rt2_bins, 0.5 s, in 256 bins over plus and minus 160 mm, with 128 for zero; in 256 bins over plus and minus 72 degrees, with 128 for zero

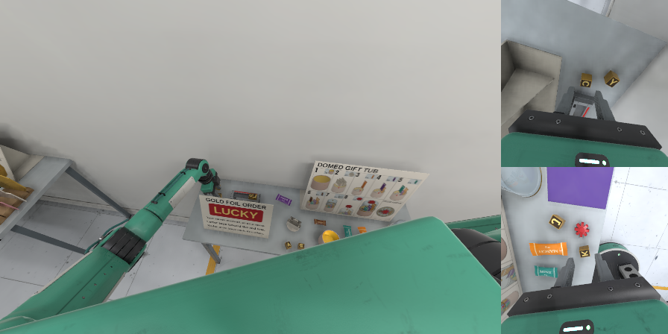R 166 -561 74, 0 0 -100, -100 8 0, 40. L 611 27 64, -6 -26 -96, 97 -26 1, 40. Base. Camera 126 -22 874, 59 -14 -80, -24 -97 0

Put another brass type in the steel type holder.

0 127 127 117 128 128 128 161 128 128 128 128 128 128 163 128 128 128
